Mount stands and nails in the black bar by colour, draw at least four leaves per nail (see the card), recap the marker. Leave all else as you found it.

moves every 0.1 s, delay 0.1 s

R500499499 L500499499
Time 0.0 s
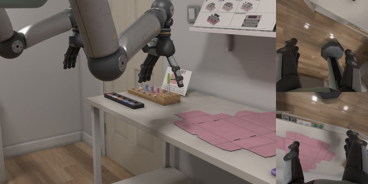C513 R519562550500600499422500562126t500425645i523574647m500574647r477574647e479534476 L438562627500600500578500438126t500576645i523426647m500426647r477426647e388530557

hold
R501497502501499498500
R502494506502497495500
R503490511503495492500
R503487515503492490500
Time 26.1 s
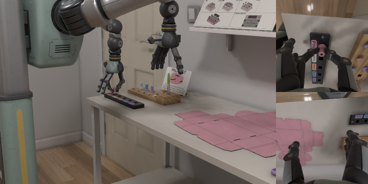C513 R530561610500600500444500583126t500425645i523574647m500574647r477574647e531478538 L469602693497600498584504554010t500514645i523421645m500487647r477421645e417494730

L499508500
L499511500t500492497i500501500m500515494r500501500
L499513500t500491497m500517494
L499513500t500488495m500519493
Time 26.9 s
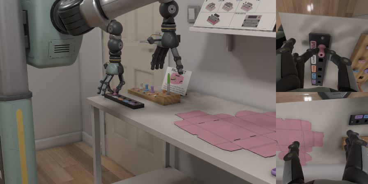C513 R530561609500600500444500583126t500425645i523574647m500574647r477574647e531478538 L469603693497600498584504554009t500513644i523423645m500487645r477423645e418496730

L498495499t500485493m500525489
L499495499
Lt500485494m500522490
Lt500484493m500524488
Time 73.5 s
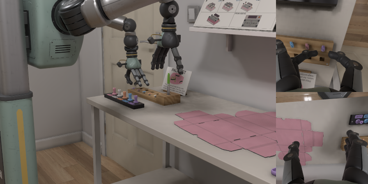C513 R530561610500600500444500583126t500425645i523574647m500574647r477574647e531478538 L493601715505599490445511583025t500524629i523399630m500482631r477401632e420502729

Lt500498498i500499499m500504498r500497497
Lt500500499m500500499
Lt500500499m500501499
Lt500499501i500498498m500498501
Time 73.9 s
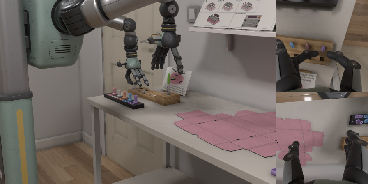C513 R530561610500600500444500583126t500425645i523574647m500574647r477574647e531478538 L493601715505599490446511583020t500521628i523399631m500483630r477402633e420502729

hold
L500499498
Lt500499500i500497497
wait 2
L499505500500499500500
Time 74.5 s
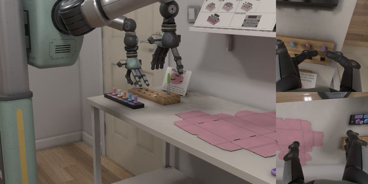C513 R530561610500600500444500583126t500425645i523574647m500574647r477574647e531478538 L493601715505599490446511583020t500520629i523399631m500482630r477402633e421502729

L498510500500498500500
L498512499500498500500
L499510499500498499500
L499505499
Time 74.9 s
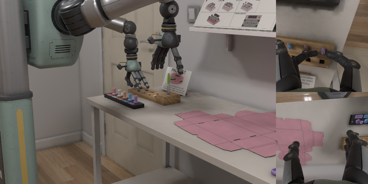C513 R530561610500600500444500583126t500425645i523574647m500574647r477574647e531478538 L493604715505599490444511582020t500520629i523399631m500482630r477402633e421504729

L499501500
hold
Lt500498500i500498498m500502500r500496496
Lt500495500m500505500
hold
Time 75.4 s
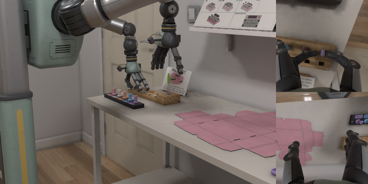C513 R530561610500600500444500583126t500425645i523574647m500574647r477574647e531478538 L493606715506599490443512581020t500519629i523400631m500482630r477402633e421505729

Lt500496500m500505500
Lt500497500m500505500
Lt500497500m500505500
Lt500502500m500505500
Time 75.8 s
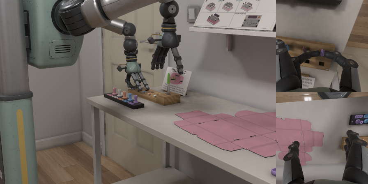C513 R530561610500600500444500583126t500425645i523574647m500574647r477574647e531478538 L493606715506599490443512581009t500515629i523400632m500488631r477402633e421505729

Lt500502500m500502500
Lt500498498i500498498m500502498r500496497
Lt500496498i500501501m500502498r500499499
Li500503503m500503498r500502501
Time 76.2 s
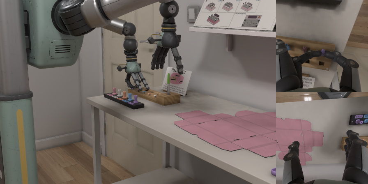C513 R530561610500600500444500583126t500425645i523574647m500574647r477574647e531478538 L493606715506599490443512581007t500516629i523400632m500492630r477401633e421505729

Li500504503r500504503
Lm500503499r500506505
Li500503502r500507505
Li500504503r500505504
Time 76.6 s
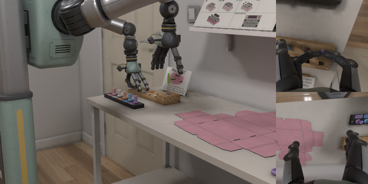C513 R530561610500600500444500583126t500425645i523574647m500574647r477574647e531478538 L493606715506599490443511581005t500514628i523404635m500491630r477403634e421505729

Li500505503r500502501
Lr500501501
Lt500497499i500503502m500504498r500500499
L499498499i500504502r500501500
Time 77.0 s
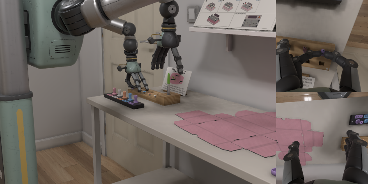C513 R530561610500600500444500583126t500425645i523574647m500574647r477574647e531478538 L493606715506599490443511581005t500513628i523410639m500491630r477409638e421505729

L499496499r500499499
L499493499m500505497
L500489499
L500480499
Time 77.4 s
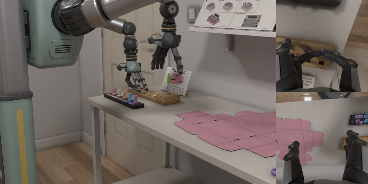C513 R530561610500600500444500583126t500425645i523574647m500574647r477574647e531479538 L493604715506599490443511581004t500513628i523414641m500491630r477411640e420505729

L499472497t500496499i500501501m500506497
L500471487501500501500t500496498i500503502r500498498
L500475474i500505503m500507496r500499499e508484495
L503485460501501502500i500506503r500499499e516482491
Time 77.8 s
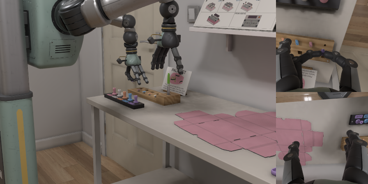C513 R530561610500600500444500583126t500425645i523574647m500574647r477574647e531478538 L493594713506599491443511581004t500513629i523415641m500492630r477411640e419500729

L503495451501501502500e523487487
L503500447501501502500i500504501r500497498
L503499447501501502500
L503499447
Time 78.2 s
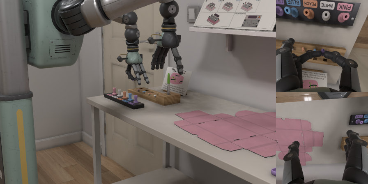C513 R530561609500600500444500583126t500425645i523574647m500574647r477574647e531478538 L494591693503600493444508582004t500513629i523421644m500492630r477414642e428494724

L503499447501500502500e531491477
L503500447501501502500e533487472
L503499447501501502500
L502500451
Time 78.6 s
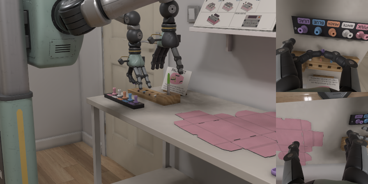C513 R530561610500600500444500583126t500425645i523574647m500574647r477574647e531478538 L496591670500600494445505583004t500513629i523422644m500492630r477414642e441492714

L502500457501501501500
L500507473500501501500
L499512488
L499509497
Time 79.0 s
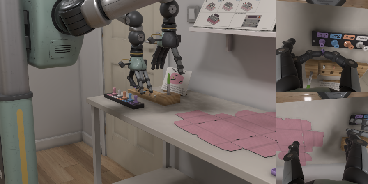C513 R530561609500600500444500583126t500425645i523574647m500574647r477574647e531478538 L497592652498600496445503584004t500513629i523422644m500492630r477414642e451493705

hold
hold
hold
L498502500
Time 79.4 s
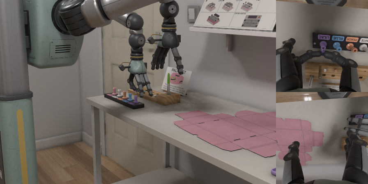C513 R530561610500600500444500583126t500425645i523574647m500574647r477574647e531478538 L497594651498600495445503584004t500513629i523422644m500492630r477414642e451495704

L498504501
L498505502
L498504501
L498503500
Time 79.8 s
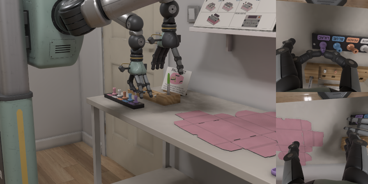C513 R530561609500600500444500583126t500425645i523574647m500574647r477574647e531478538 L497596651498600495445503584004t500513629i523422644m500492630r477414642e451496704

hold
L499499500
hold
hold
hold
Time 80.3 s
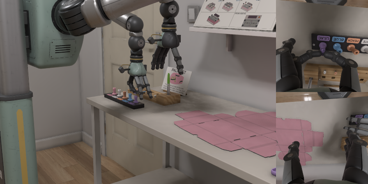C513 R530561609500600500444500583126t500425645i523574647m500574647r477574647e531478538 L496597651498600495445503584004t500513629i523422644m500492630r477414642e451497704

hold
L498499501
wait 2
L499504500t500494497i500498500m500510495
L499508500t500488493i500495498m500518488r500495497
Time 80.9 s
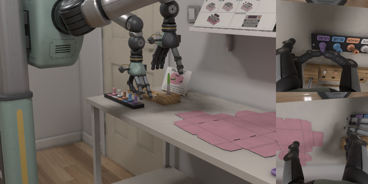C513 R530561609499600500444500583126t500425645i523574647m500574647r477574647e531478538 L496597651498600495445503584004t500513629i523422644m500492630r477414642e451497704

L498509500t500483489i500497499m500526480
L498513500i500500501m500526479r500497498
Lt500482489i500502501
Li500503501m500527480r500501501
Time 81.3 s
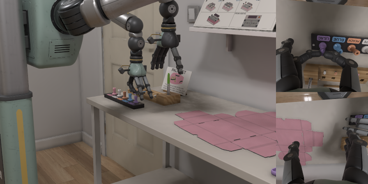C513 R530561609500600500444500583126t500425645i523574647m500574647r477574647e531478538 L496598651499600495445503584004t500513628i523418643m500491629r477410639e451498704

L498507500
L498503500
L498499500
L498496500
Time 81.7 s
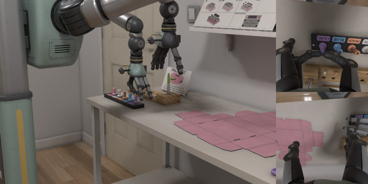C513 R530561609499600500444500583126t500425645i523574647m500574647r477574647e531479538 L496598651498600495445503584004t500513628i523422645m500491630r477412640e451498704

L498496500
Lt500483486i500501501m500527477
hold
hold
Le501496498
